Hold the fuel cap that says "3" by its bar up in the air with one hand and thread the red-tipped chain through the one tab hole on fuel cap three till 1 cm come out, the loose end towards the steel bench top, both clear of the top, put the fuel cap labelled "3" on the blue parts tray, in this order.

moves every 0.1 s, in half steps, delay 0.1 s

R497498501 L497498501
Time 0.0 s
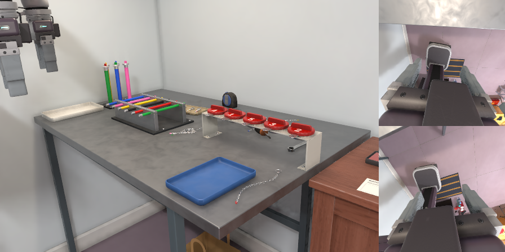C518 R415524406501600500555500417094e379407399 L399526483500600500554500416094e349418477

B503499498
B510496494
L500500500 B519492488
B528489481
B537485475
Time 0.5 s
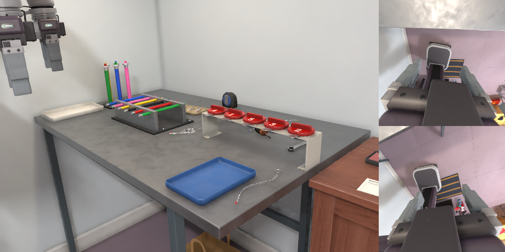C518 R421524404501600500552500415094e387407398 L408525481500600500551500414094e360418477

R506502501 B545481471
B551479467
B556477464
B559475462
B560474460
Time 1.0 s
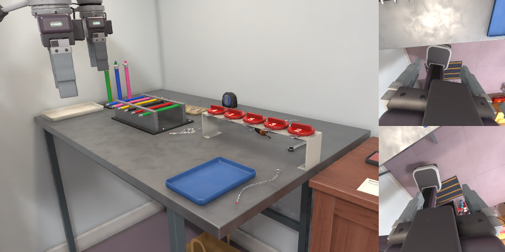C518 R446524396501600500542500409094e407407395 L442526475500600500541500409094e388418477

B560474460
B559475461
B557476463
B552478466
B546481470
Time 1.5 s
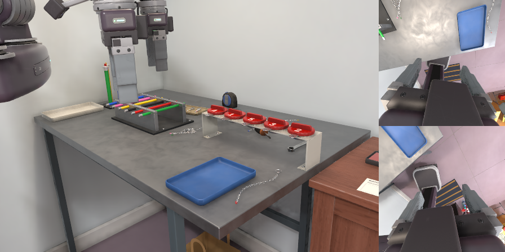C518 R478524380500600500527500404094e442407384 L486526458499600500526500403094e437418468

B539484474
B531488480
B522492486
B511495492
hold
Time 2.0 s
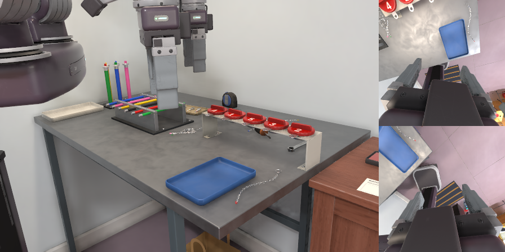C518 R491524372500600500520500402094e454407379 L504526449499600500519500402094e455418462

hold
hold
hold
hold
hold
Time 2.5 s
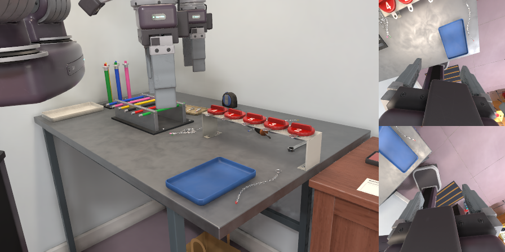C518 R490524372501600500520500402094e455407378 L503525449500600500519500402094e456418462

hold
hold
R502500510500498500460 L504498506501504498460
R511504520500494500460 L519502513500508496460
R525508533500490500460 L537506521500514491460
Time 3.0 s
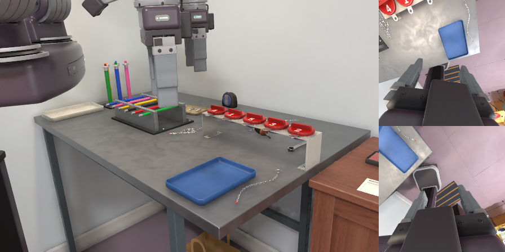C518 R491524373500600500521500402061e455408379 L505526450501600500517500402073e456419462

R534514546500486500480 L549508528501522487481
R542524558500482500500 L557512534503526484500
R545532566501480498500 L563516536502528481500
R545540566501478498500 L563518535500530480500
R546546564501478498500 L560520533497532481500
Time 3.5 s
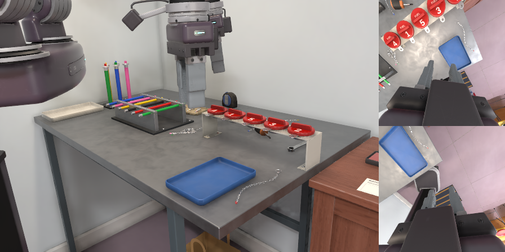C518 R502531387500600499536499407034e466413385 L520530458514599499495500400039e462423466

R545552561503478499500 L559524530497530481500
R542554558503478499500 L557526529497530481500
R539558555501478498500 L553528528495530481500
R538564552501478498500 L550530524493530482500
R535568550503478499500 L549532524493532482500
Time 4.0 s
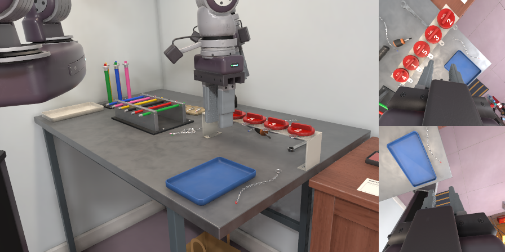C518 R515547403499600499555499417034e481427396 L536537466528595489466500406039e470431473

R532570547503478499500 L548534521493532482500
R530574542501478498500 L542534519490530483500
R529578539501478498500 L538536517490530483500
R525580533502478496500 L536538514488530484500
R521580527502480496500 L532540512488530484500
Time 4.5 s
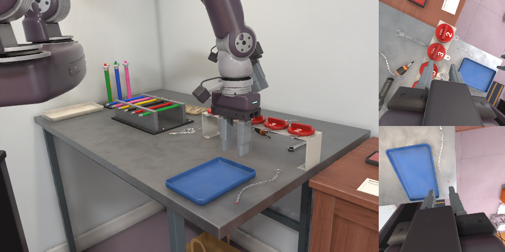C518 R524568415499600499571500430034e493447405 L549548472536589472440500420039e477445481

R514572522501484498500 L525538509489528486500
R509562515501488498500 L517538505490524489500
R506544507 L511532505493516490500
R501528503501496498500 L507524503496510494500
R500512500 L502512501497504497500
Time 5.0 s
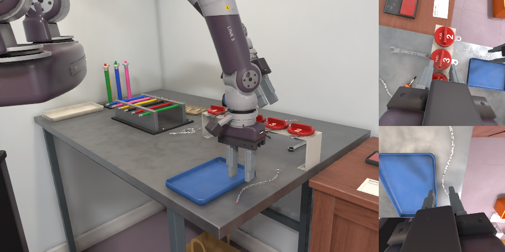C518 R528585420500600499579500438034e498465410 L555558474537583457424500435039e482462489

hold
hold
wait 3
L496498498
R496496498
L496496498
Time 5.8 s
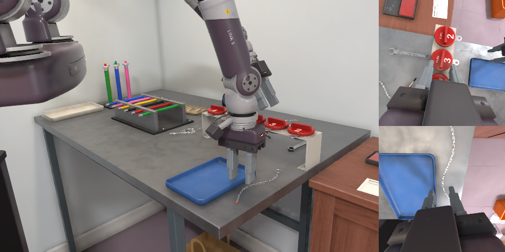C518 R528586420500600499579500439034e498466410 L555559474537582456423500436039e482465490

hold
hold
hold
R498500499500500500480 L498500499500500500489
R498504499500498500500 L499504497
R501506498500496500500 L498508495
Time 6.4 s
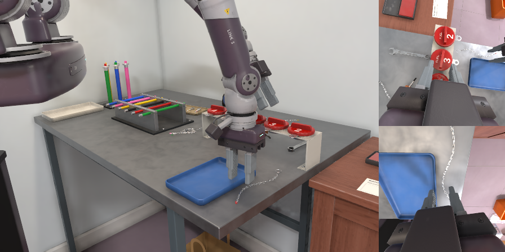C518 R528586420500600499579500439022e498466410 L555559474537582456423500436028e482465490

R501508498500496500500 L498508495
R499508497500496500500 L499508497500498500500
R499508497501496498500 L499506497
R499508497501496498500 L499506497
R498508499500496500500 L500508496
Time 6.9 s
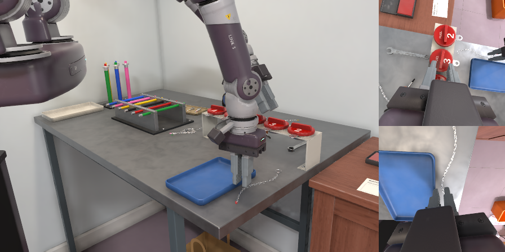C518 R528588419500600499581500442014e499469409 L555562473537582456424500435028e483467489

R498498499500500500500 L498496499
R498498499500500500500 L497492503
hold
hold
hold
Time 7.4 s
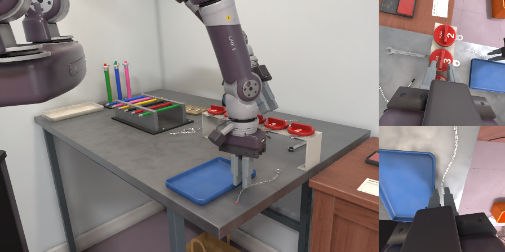C518 R528589419500600500582500443014e499469409 L555562473537582456424500435028e483468489

hold
R498498499500498500500
R498496499500498500486 L498498499500500500472
hold
hold
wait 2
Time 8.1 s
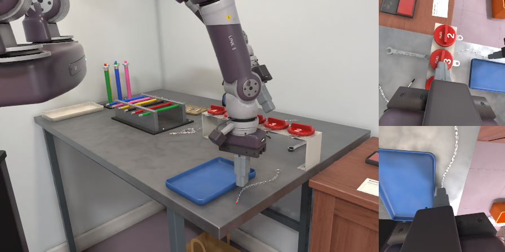C518 R528588419500600500583500444000e499469409 L555562473537582456424500435000e483468489

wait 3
R501498498500510500500 L496498498500500500534
R504496495500518500500
R506494492501522498500
R503496493501520498514
R500498496500512500500
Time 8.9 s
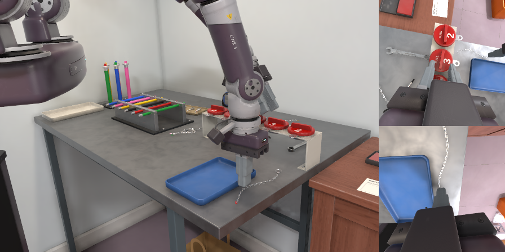C518 R529588418501600500573500432012e499468408 L555562473537582456424500435034e483468489

hold
L497498501
hold
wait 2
L499500497500498500494
R498500499 L500504496
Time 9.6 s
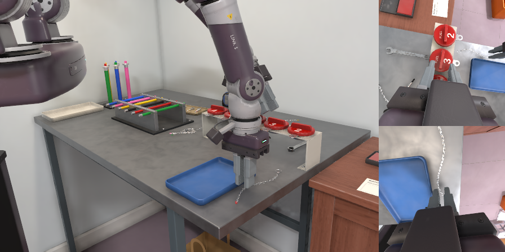C518 R529588418500600500572500431014e499469408 L555563473537582457424500435032e483468489

R500504500 L500506496500498500500
R500506500 L502506496
R497504501 L502508495
R496504500 L501508494
R496506500 L501506494
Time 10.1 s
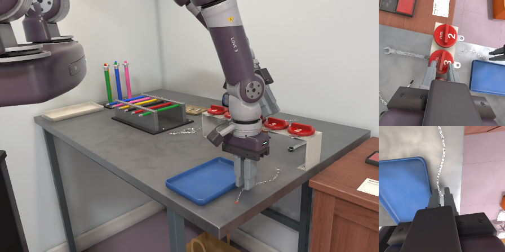C518 R530589418500600500572500431014e499470408 L556565472537582457425499434028e483470488

R495506502 L501506494
R497504503 L500508496
R497504501 L502506496
R497504501 L502504496
R497504501 L499502497
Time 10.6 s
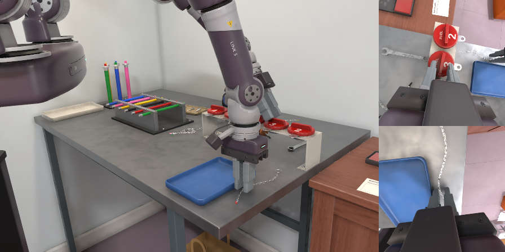C518 R529591418500600500572500431014e499472409 L557567471538582457425500434028e484473488

R498504499
R498502499 L496500498
R498502499
R498502499 L498498499
R498502499
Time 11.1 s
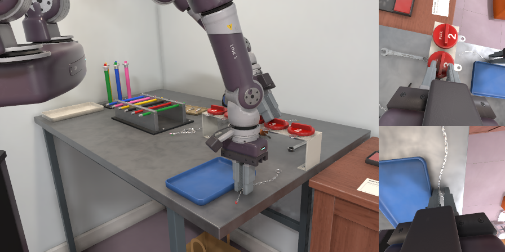C518 R529593418500600500572500431014e499473409 L557568471538582457425500434028e484474487

R498502499
R498504499
R498498499
hold
hold
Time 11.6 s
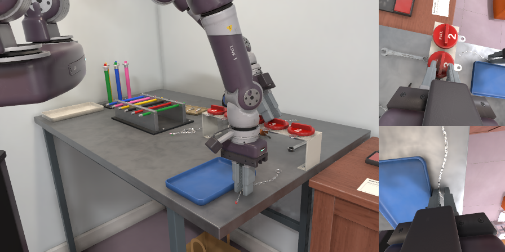C518 R529593418500600500572500431014e499473409 L557568471538582457425500434028e484474487

hold
hold
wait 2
R497496501500500500486 L498498499500500500472
hold
hold
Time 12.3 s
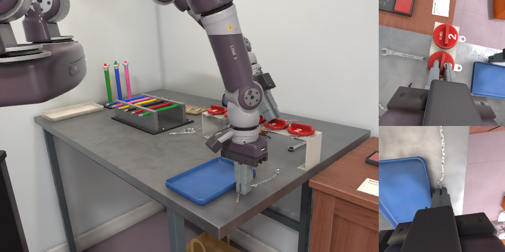C518 R529593419500600500572500431003e499473409 L558568471537582457425500434007e484474487

hold
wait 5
R498492499 L496492500
R498486499 L496484500
R498474499503496499500 L496470498
R496458500505492498500 L496460498
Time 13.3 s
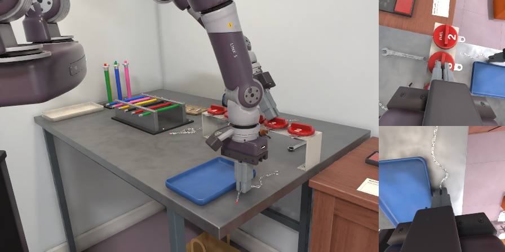C518 R529592419500600500572500431003e499472409 L557567471538582457425500434007e484472487

R492440503507488494500 L491450496500502500500
R488426503508484492500 L484444491500504500500
R478414506510480493500 L466450474500510500500
R470406509514476493500 L446460459500518500500
R460408511517472492500 L436470452500522500500
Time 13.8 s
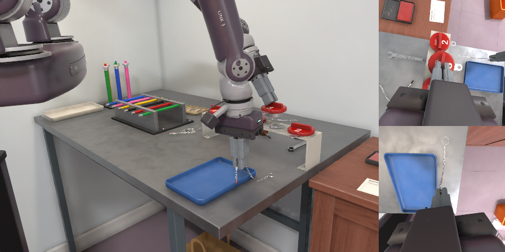C518 R525572420507599509582499443003e492449405 L552553467535582455421500438007e480456485

R451410511517470492500 L431474448500522500500
R443416514518470493500 L429480447499522502500
R437422518519470495500 L429484447497524501500
R438432523519468495500 L429488447498524499500
R442440527521468496500 L431490448500524500500
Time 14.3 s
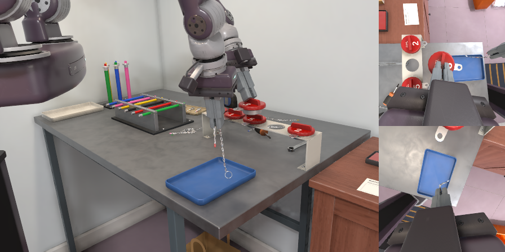C518 R513551423510596525594499465003e476434399 L536548454527582449411500454007e475447480

R451448527521468498500 L431492448499524502500
R458456525521468498500 L433494449499522502500
R466464527522470501500 L439498455500520500500
R474472524522470501500 L445498461500518500500
R480480520520472500500 L455498467498514499500
